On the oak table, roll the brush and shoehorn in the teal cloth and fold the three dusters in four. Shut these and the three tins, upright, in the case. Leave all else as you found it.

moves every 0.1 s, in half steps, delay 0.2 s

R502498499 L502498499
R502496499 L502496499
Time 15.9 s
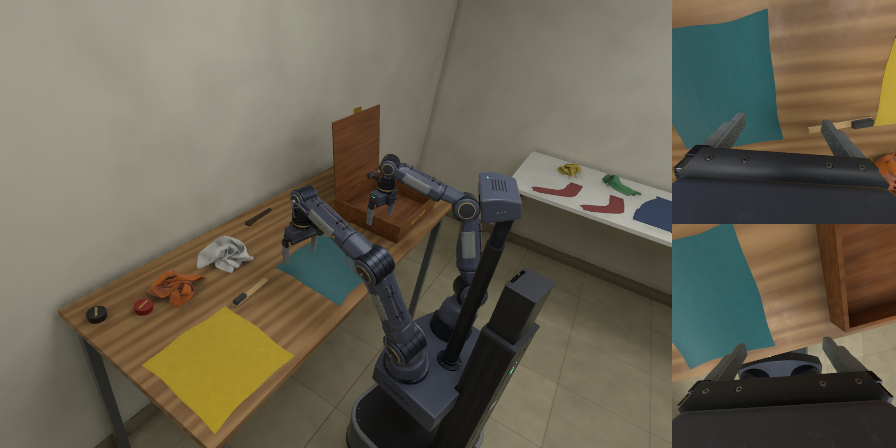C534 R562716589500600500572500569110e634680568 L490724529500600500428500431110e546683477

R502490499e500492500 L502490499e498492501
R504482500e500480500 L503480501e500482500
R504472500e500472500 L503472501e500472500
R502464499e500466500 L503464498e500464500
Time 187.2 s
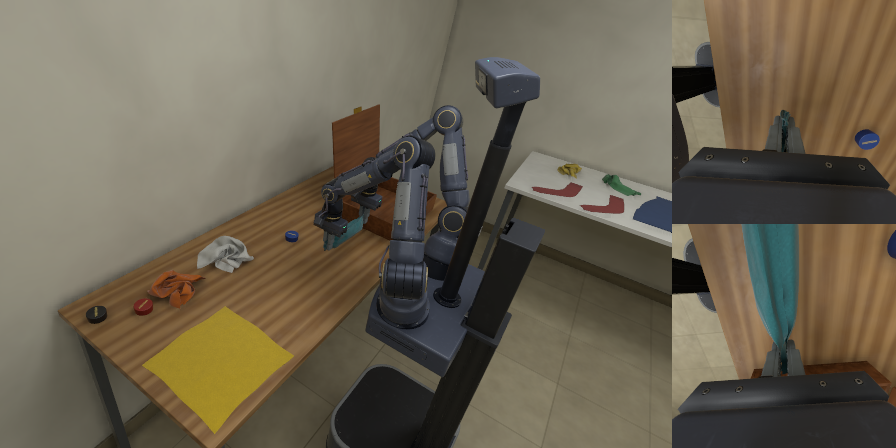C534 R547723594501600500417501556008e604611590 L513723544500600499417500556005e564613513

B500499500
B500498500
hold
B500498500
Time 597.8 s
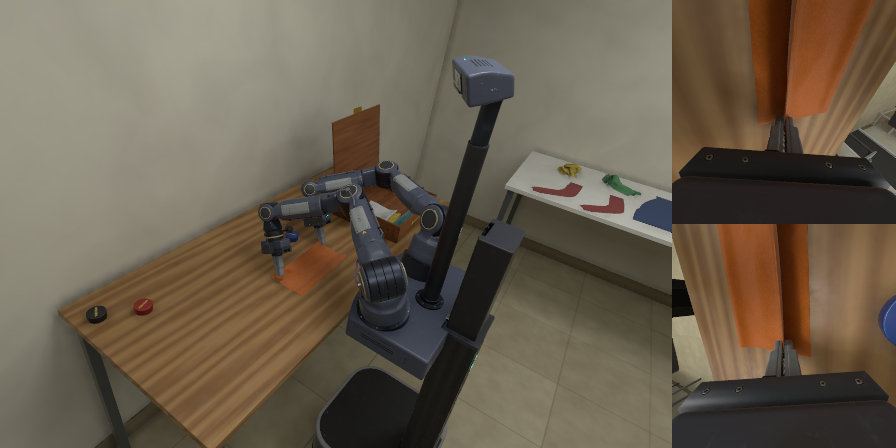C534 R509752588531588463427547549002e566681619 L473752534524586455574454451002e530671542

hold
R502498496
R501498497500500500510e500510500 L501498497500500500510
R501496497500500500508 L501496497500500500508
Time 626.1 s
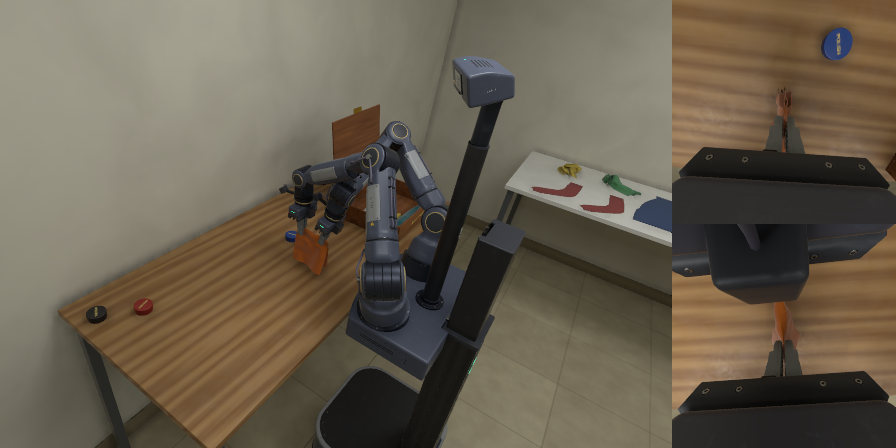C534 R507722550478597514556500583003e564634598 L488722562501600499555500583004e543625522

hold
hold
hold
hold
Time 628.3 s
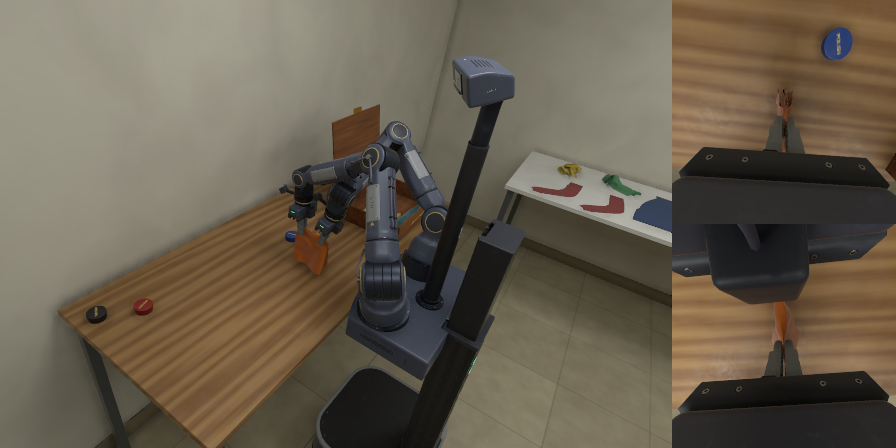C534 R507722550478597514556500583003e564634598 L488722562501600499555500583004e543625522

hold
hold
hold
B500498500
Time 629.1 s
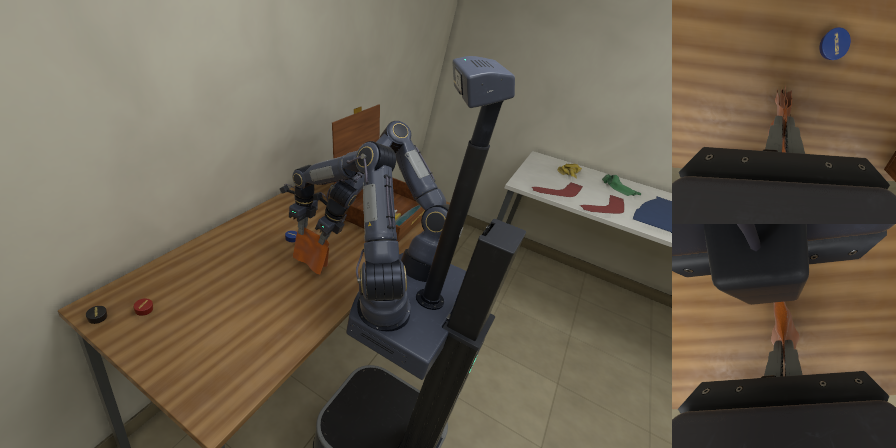C534 R508722551478597515556500583003e565634599 L489722563502600499555500583004e540623521

B499447501
B498441501
B498436501
L502498499 B498434501
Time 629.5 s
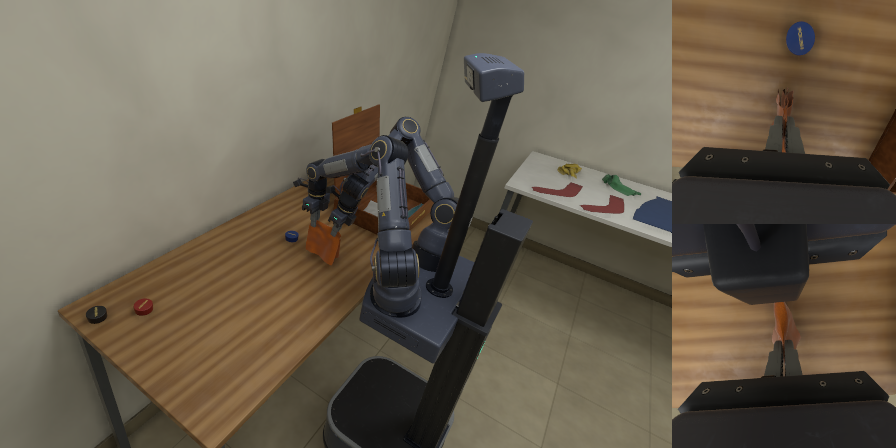C534 R520722567478597515556500583003e575634613 L501722580501600499555500583004e550623535

B498436500
B498439500
B499445500
B499454501
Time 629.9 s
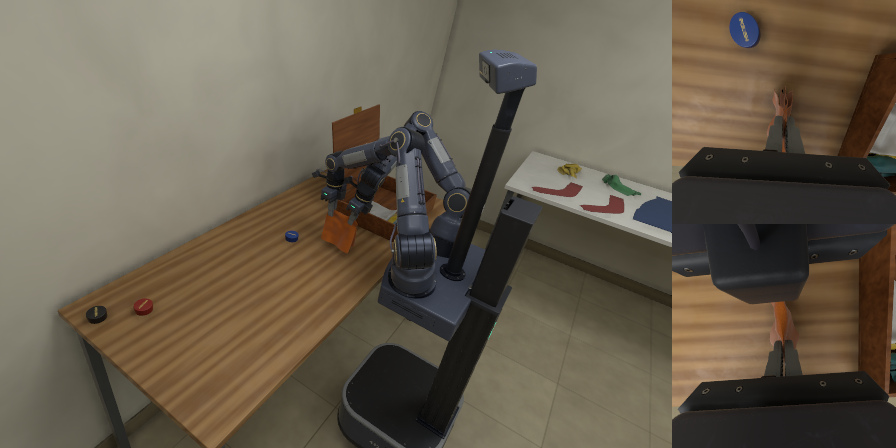C534 R538722592478597514555500583003e594634640 L519722605501600499555500583004e570623562

B499466501
B499478500
B500489500
hold
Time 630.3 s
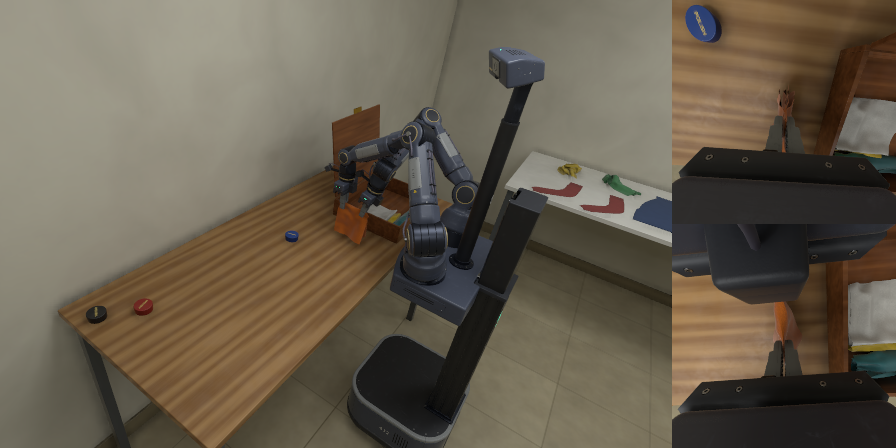C534 R547722605478597514555500583003e603634653 L528722617501600499555500583004e579623574

hold
hold
hold
hold
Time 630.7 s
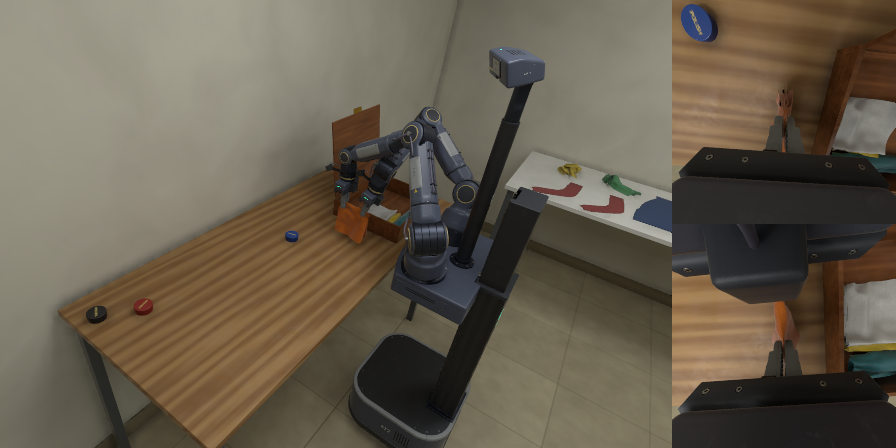C534 R547722605478597514555500583003e603634653 L528722617501600499555500584004e579623575

hold
hold
hold
hold
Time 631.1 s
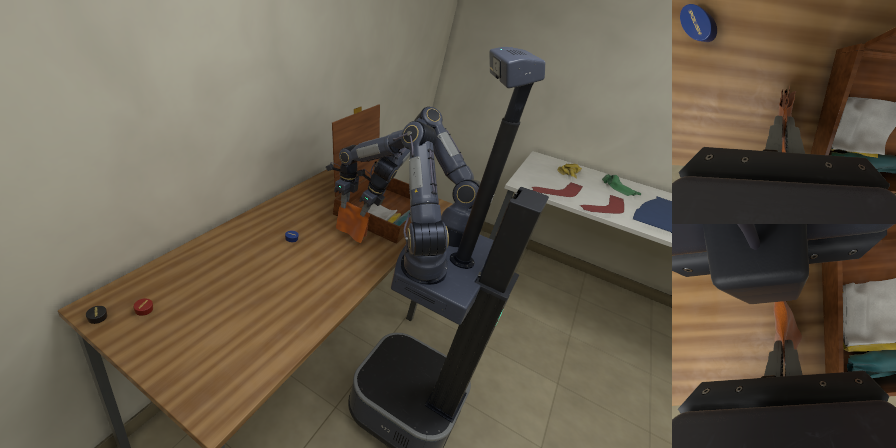C534 R547722605478597514555500583003e603634653 L528722617501600499555500584004e579623575

hold
hold
hold
hold
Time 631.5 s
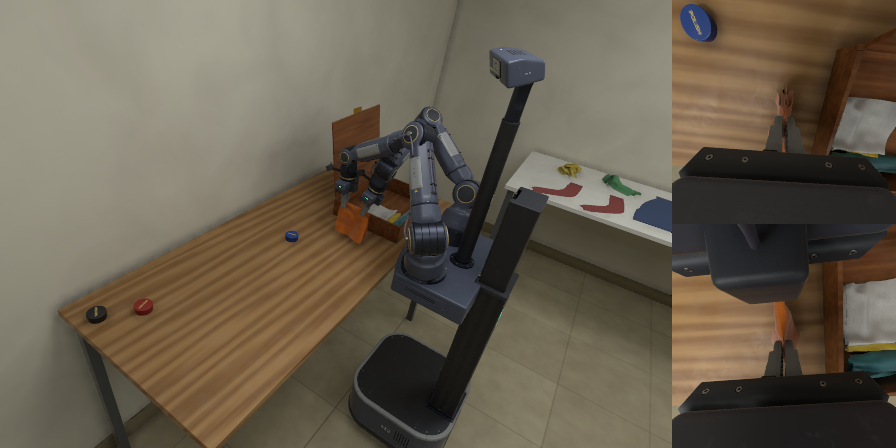C534 R547722605478597514555500583003e603634653 L528722617501600499555500584004e579623575

hold
hold
hold
R504480502500490500500 L500480496500490500500e513500502
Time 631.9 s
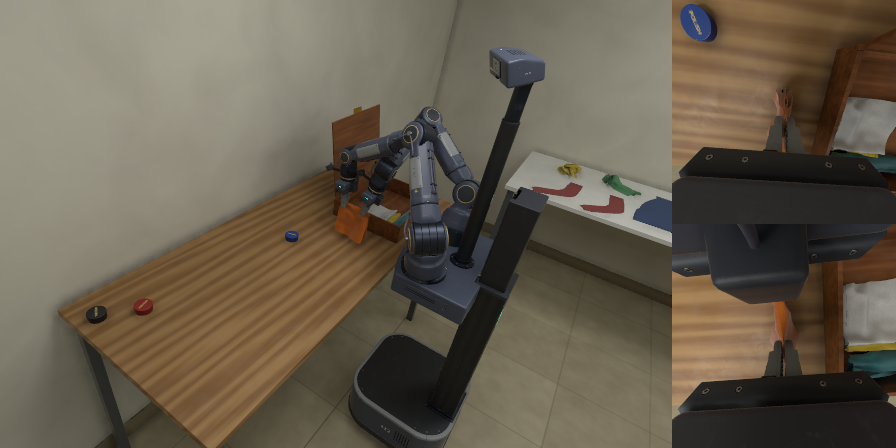C534 R547722605478597514555500583003e603634653 L528722617501600499555500584004e579623575

R505462509500478500500 L500460493500478500500e525498504
R507452512500474500500 L500452493500474500500
R507452512500474500500 L500452493500474500500e509488488
R506452510500474500500 L498454492500474500500
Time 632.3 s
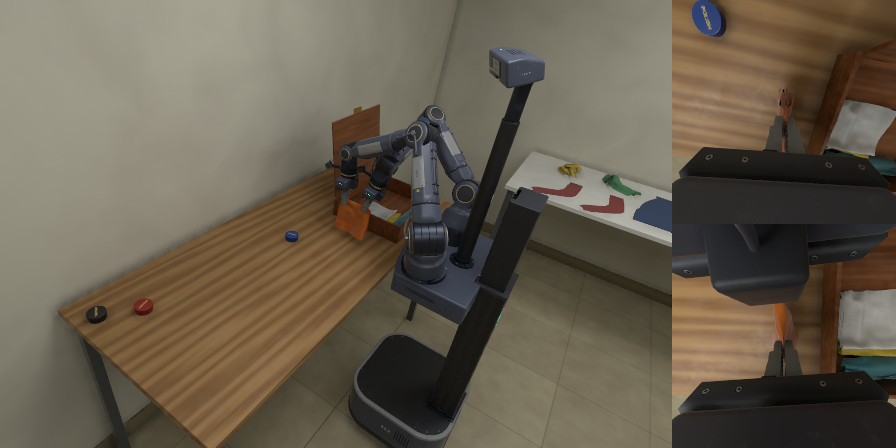C534 R548717606477597512547500588003e607632655 L528717617501600499546500589004e582622575

R506452510500474500500 L498452492500474500500
R506454510500474500500 L499452491500474500500e517496497
R507456512499472498500 L499454494500474500500e524502505
R505468520502472499500 L504468502500474500500e523512516
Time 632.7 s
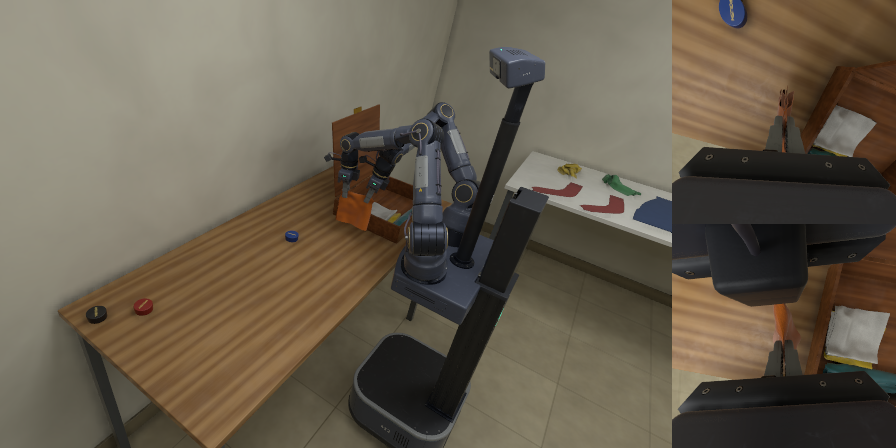C534 R549707609475597507529500596003e616629658 L527707616502600500529500596004e585620572

R505482529500474500500 L506482510500472500500
R507488535500472500500 L507488512500472500500
R506488538500472500500e533520529 L508488514500472500500
R507488535500472500500e529522527 L509488511500472500500
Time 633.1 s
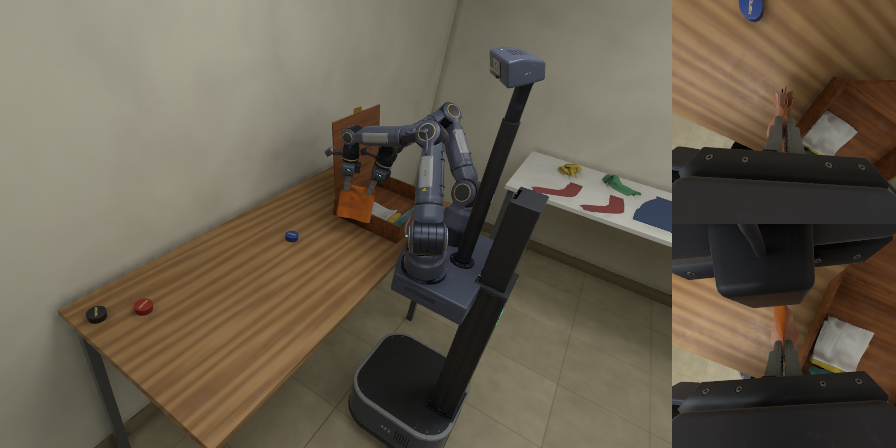C534 R550701615475597502510500600003e623629661 L528701617501600500509500600004e589621574

R506488534500472500500e527520523 L507488512500472500500
R507486535502472499500e526520522 L508486514500470500500
R507486535502472499500 L508486514500472500500
R507488535500472500500 L508488514500472500500
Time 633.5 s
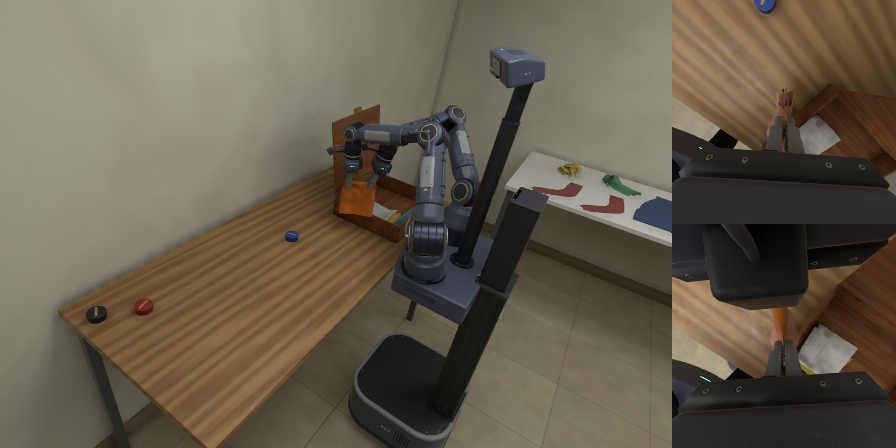C534 R551698623475597496488501599003e631633667 L529699620502600500488500599004e591623576

R505488536500472500500 L508488514500472500500
R505492536500472500500 L510490517500474500500
R504494539500474500500 L512494521500474500500
R505496541500476500500 L514498524500474500500
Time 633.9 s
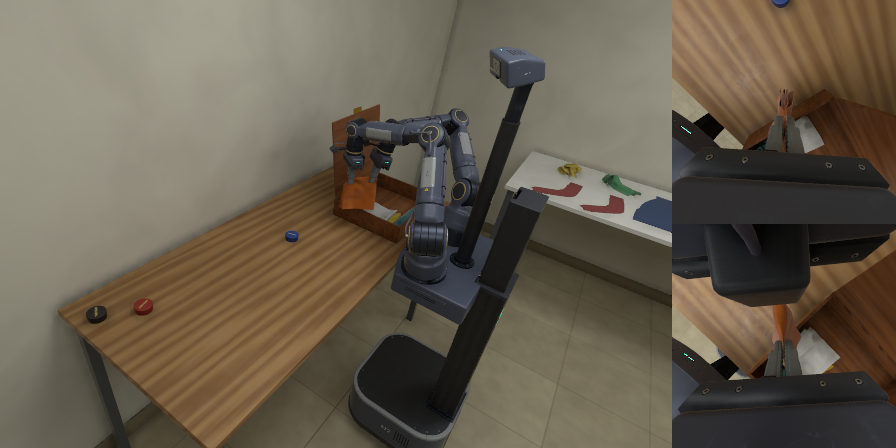C534 R553696631476597491468501595003e636637671 L531696624501600500468500595004e593625578

R505496541503476501500e513528518 L516498523500476500500
R504496539503476501500 L516496523500476500500
R504498539500476500500 L514496524502476499500
R504498542500476500500 L514496524502476499500
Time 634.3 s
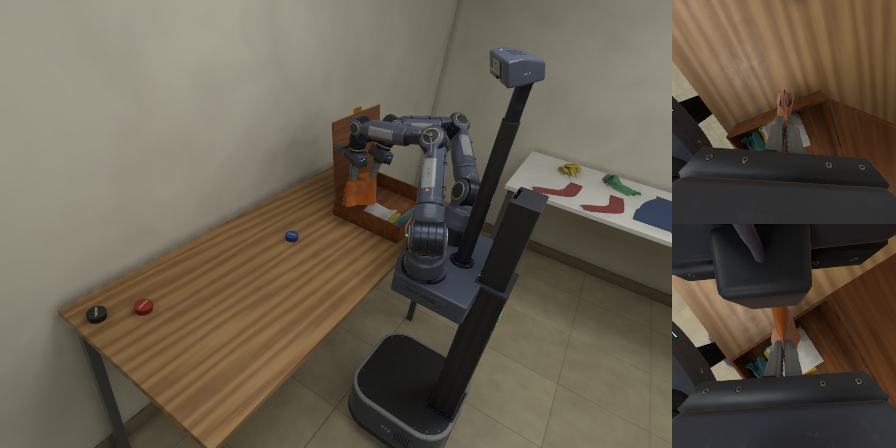C534 R554695640478597487451500587003e640642674 L534696629501600500452500588004e595628581

R504496542500476500500 L515496526500476500500
R504496539502476499500 L516496523500476500500
R505496541502476499500 L515498526500476500500
R507498544500480500500 L514498531501480502500
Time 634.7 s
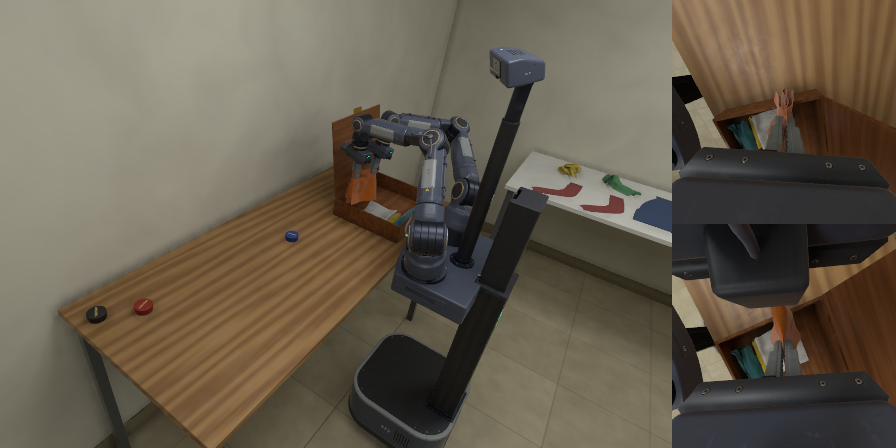C534 R555695650480597483437501577003e641647677 L537695635501600500437500578004e596631583

R507500547500484500500e504526511 L515500538500482500500
R508502549500486500500 L517502541502484499500
R508502549502486499500 L515502542502486499500
R508502549503486501500 L517502541500486500500
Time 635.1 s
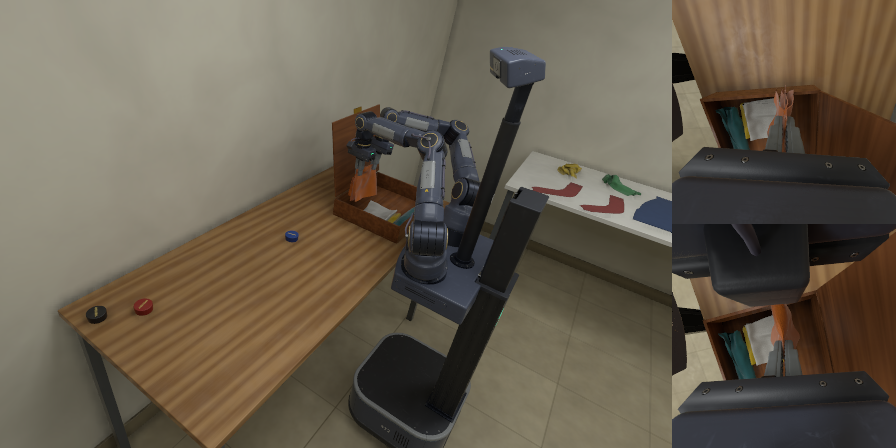C534 R556695660483597481426501567003e642651679 L540695643501600501426500567004e595635586

R505500548501486502500 L515502542500486500500
R507502552500486500500 L515502542500486500500
R506502545502486499500 L513502539502486499500
R504500528 L510500524
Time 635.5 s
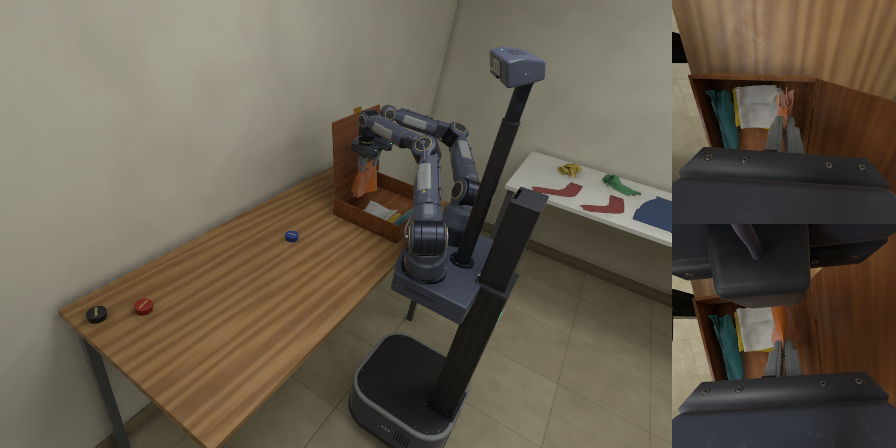C534 R557696673485597479419500558003e643655680 L544696654501600500419500558004e591642591

hold
R502498496500500500500
hold
hold
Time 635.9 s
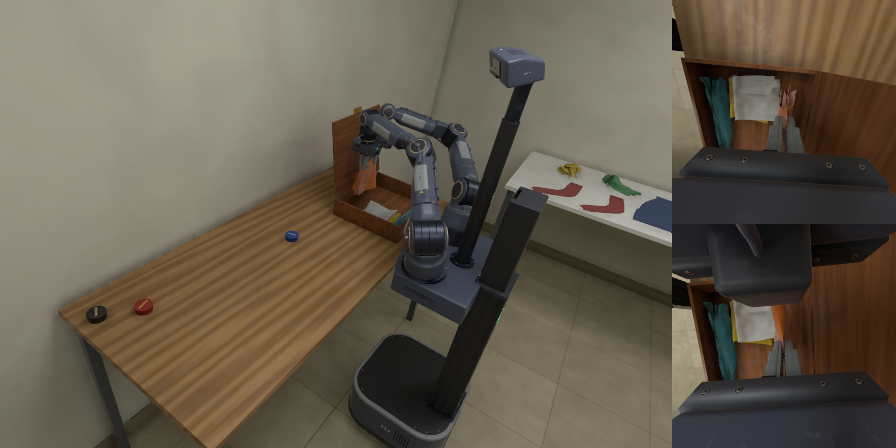C534 R558696676486597479417500555003e642655680 L545697658501600501417500555004e589644592

hold
hold
hold
hold
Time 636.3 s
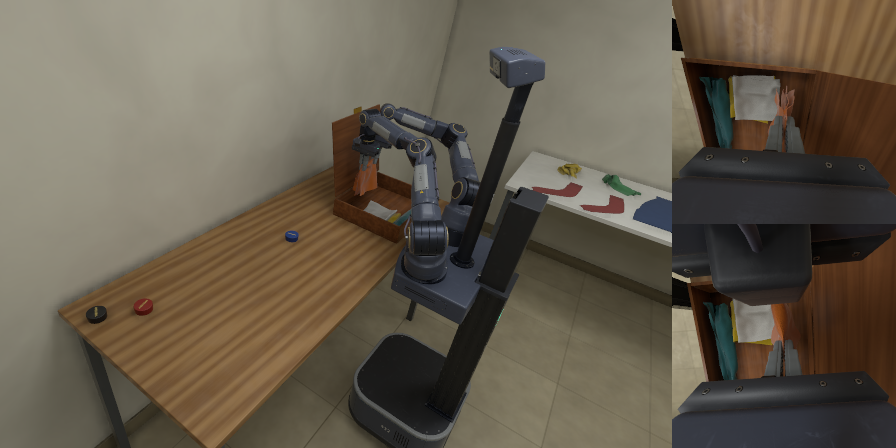C534 R558696676486597479417500555003e642655680 L545697658501600501417500556004e589644592

hold
hold
hold
hold
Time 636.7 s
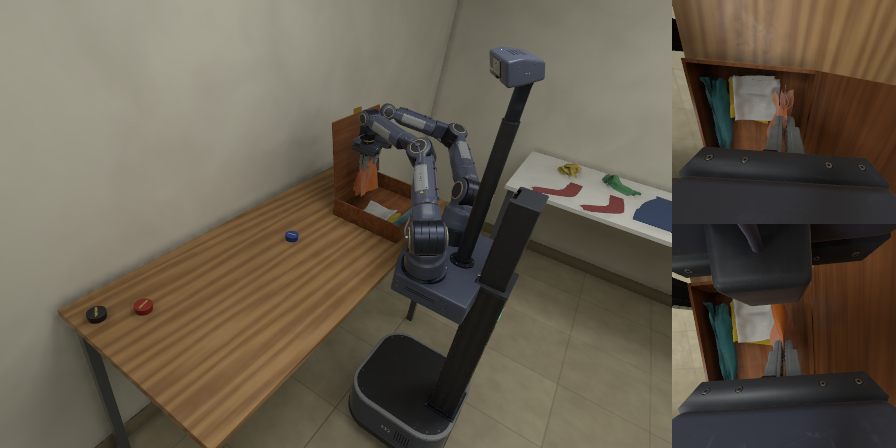C534 R558696676486597479417500555003e642655680 L545697658501600501417500556004e589644592

hold
hold
hold
hold
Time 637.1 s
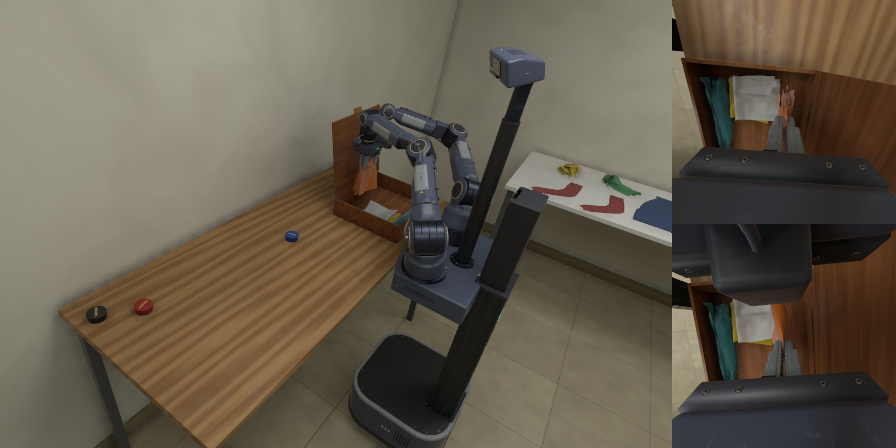C534 R558696676486597479417500555003e642655680 L545697658501600501417500556004e589644592

hold
hold
hold
hold
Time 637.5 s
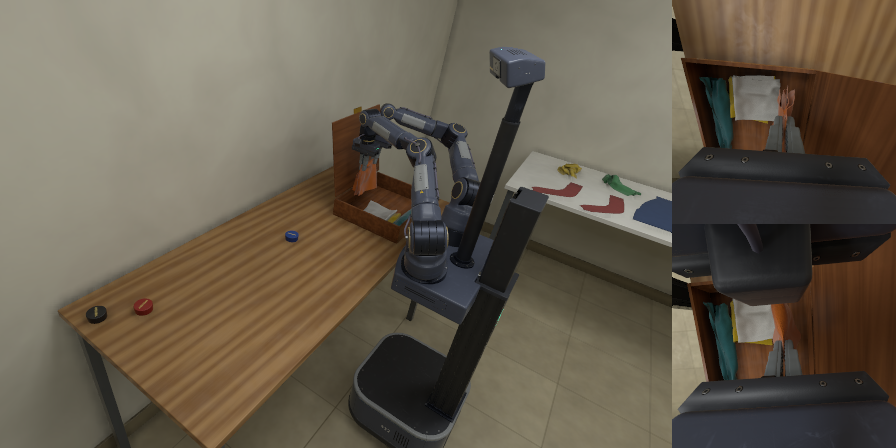C534 R558696676486597479417500555003e642655680 L545697658501600501417500556004e589644592

hold
hold
hold
hold
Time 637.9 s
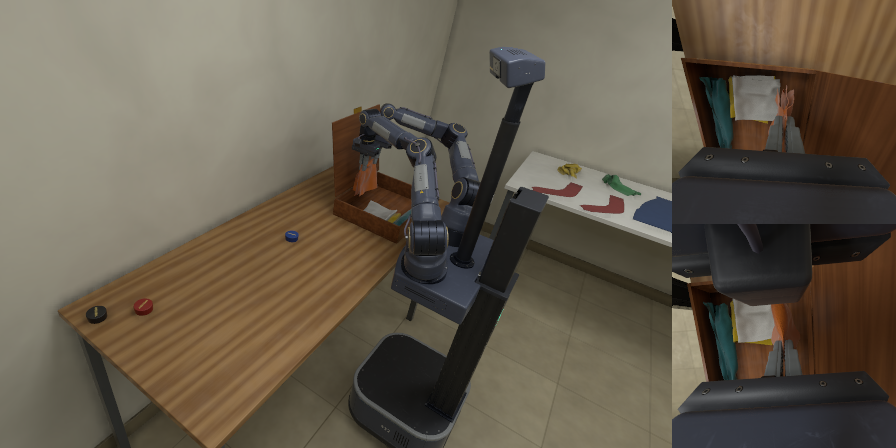C534 R558696676486597479417500555003e642655680 L545697658501600501417500556004e589644592

hold
hold
hold
hold
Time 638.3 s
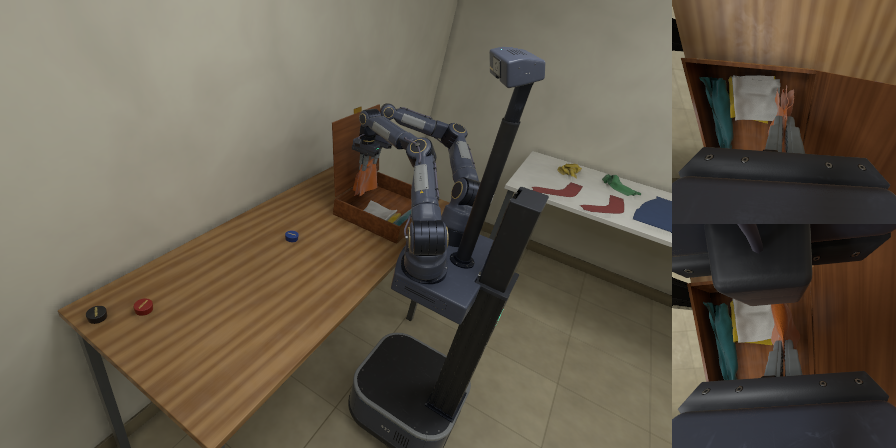C534 R558696676486597479417500555003e642655680 L545697658501600501417500556004e589644592

hold
hold
hold
hold
hold
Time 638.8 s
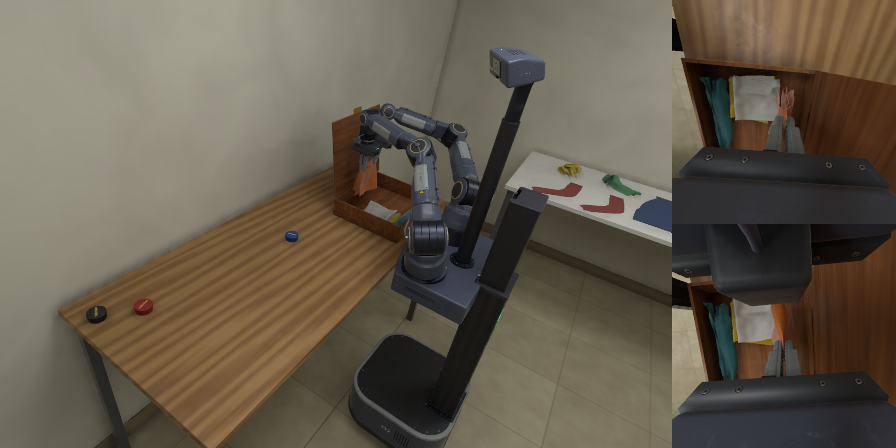C534 R558696676486597479417500555003e642655680 L545697658501600501417500556004e589644592

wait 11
R496516500e494518506 L496516498
R490536503 L491536501
R488546503 L488548503
R488546503 L488548503
R489544502 L487544501501498502500
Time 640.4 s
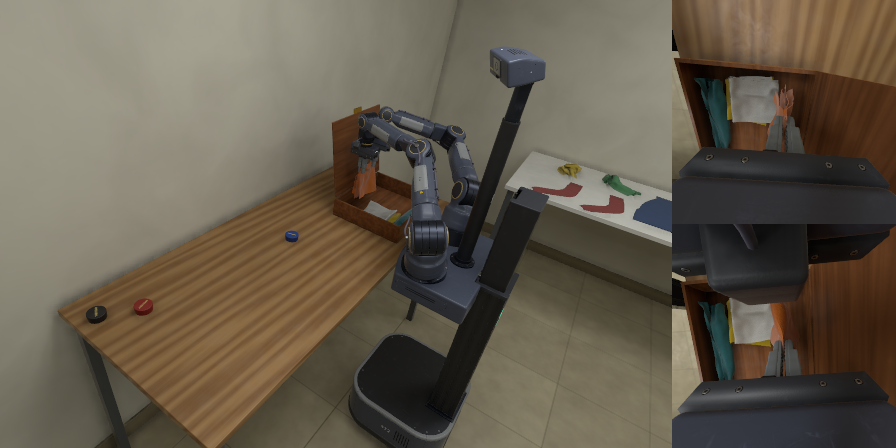C534 R557701677486597478417501555003e641658681 L544702658501600501417500556004e589645593

R489544502 L488544503
R489544504e490532506 L489544502
R489542504 L489542502
R497536499500498500500 L496538498
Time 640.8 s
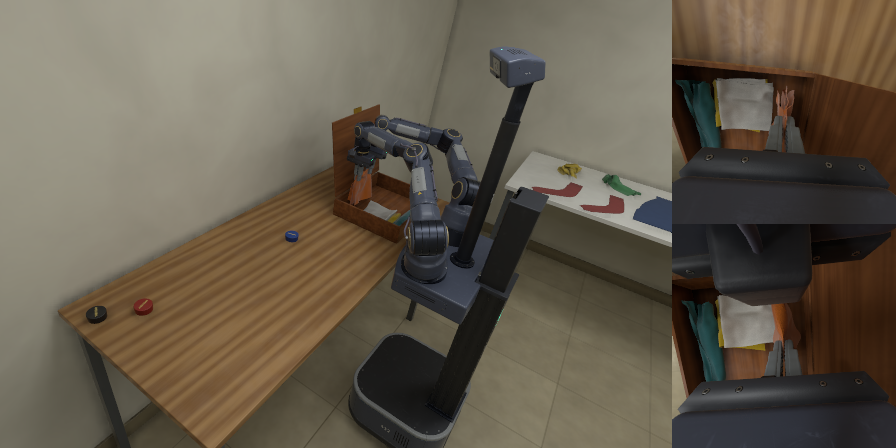C534 R554711678486597479417501555003e640663682 L541712659501600501417500555004e588650595

R504528495 L503528494
R509526492 L508526491
R509524492 L508524491
R515518489 L514520487
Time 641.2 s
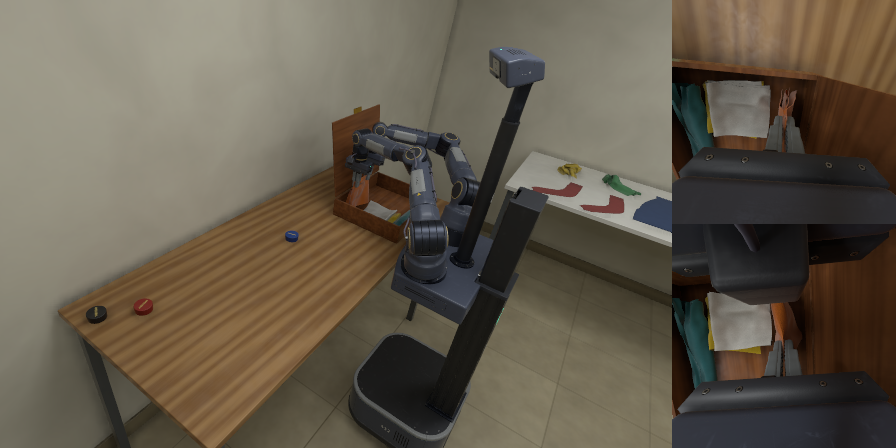C534 R553719678486597478416500555003e639668683 L541720659501600501417500555004e588654596

R521512485 L520512483
R527506482e523508503 L525506483
R526506480 L527506482
R524508481 L526508480
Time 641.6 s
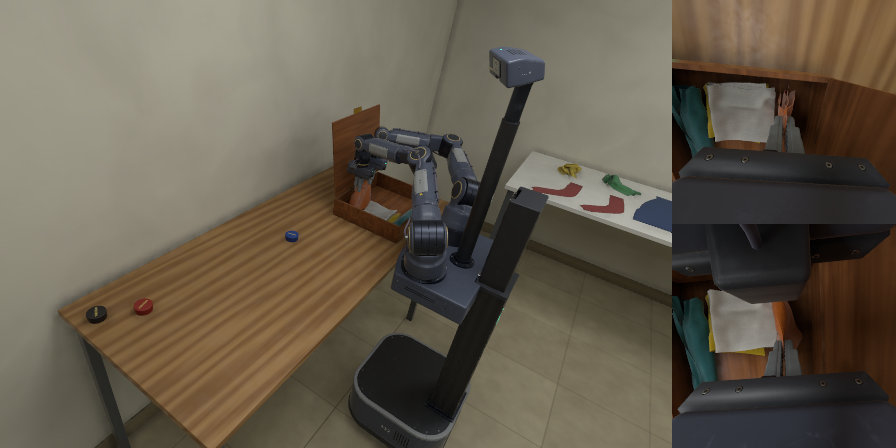C534 R557723676486597478416500555003e642669684 L544724657501600502417500555004e592654596

R524508481 L525508479
R527512482502500503500 L524512481502500503500
R526516480503500505500 L526516480503500505500
R527518482504500507500 L526518480504500507500
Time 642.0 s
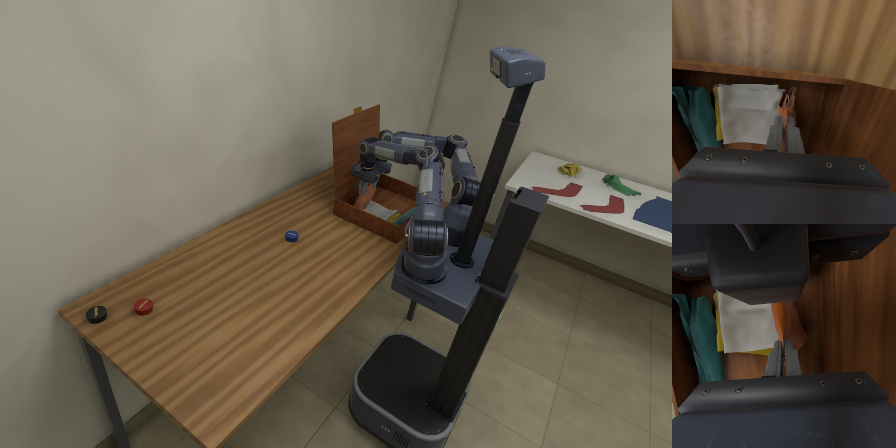C534 R562725673486597479416500555003e648669684 L549726654500600502417499555004e599651595

R527520482504500507500 L526520480504500507500
R526518480504500507500e536510498 L524520481504500507500
R526520480506500506500e536514498 L524520481504500507500
R524522481507500508500 L524522481505498509500
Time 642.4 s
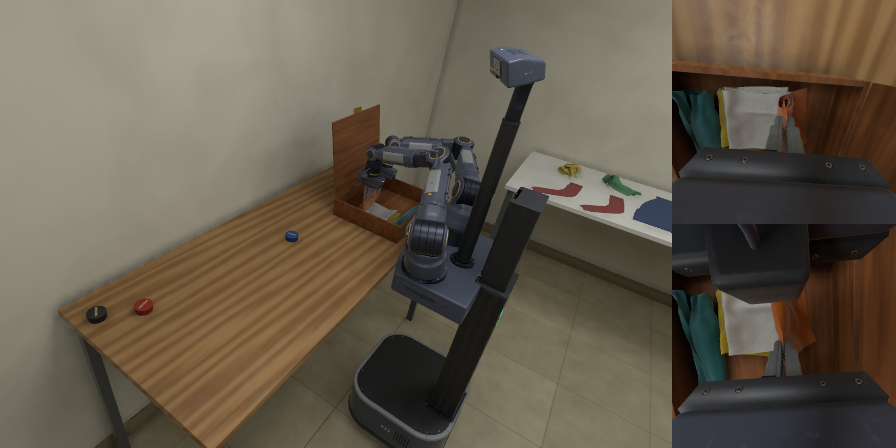C534 R568730669481596482417494555003e657671683 L555731650495600505417493555004e611650592

R523524484505500509500 L524524481505498509500
R525524483505498509500 L524524481506500510500
R524524481505500509500 L524524481506500510500
R524526481506500510500 L524526481506500510500
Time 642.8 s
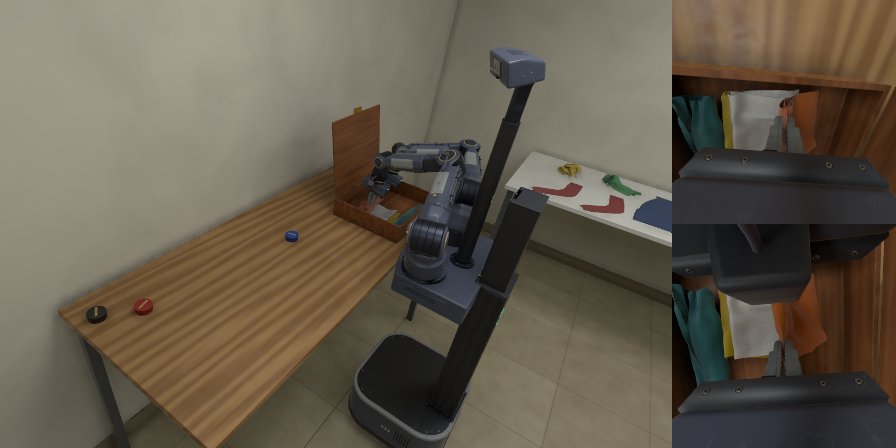C534 R573735666476596485417487555003e663672683 L560735647490599508417487554004e617651590

R523526484506500510500 L522526482505500509500
R521522485507500508500 L521522485506500506500
R518520487506500506500e527516494 L518520487506500506500
R515518489503500505500 L514518487504500507500
